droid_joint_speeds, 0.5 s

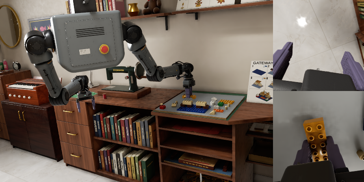R joints 17 27 53 60 46 -91 40, 279 -738 814, 0 -1 -100, -60 80 -1, 30. L joints 15 -9 -28 79 -7 -97 36, 464 -12 809, 0 0 -100, 0 -100 0, 94. Torso joints 477. Base. Camera -1371 257 1367, 91 -33 -25, -36 -93 -9

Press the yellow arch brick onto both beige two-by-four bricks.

[-0.65, -0.20, 0.12, 0.82, 0.19, -0.50, -0.18, 1.00, 0.00, 0.00, 0.00, 0.00, 0.00, 0.00, 0.00, 0.00, 0.000, 0.000, 0.000, 0.000]
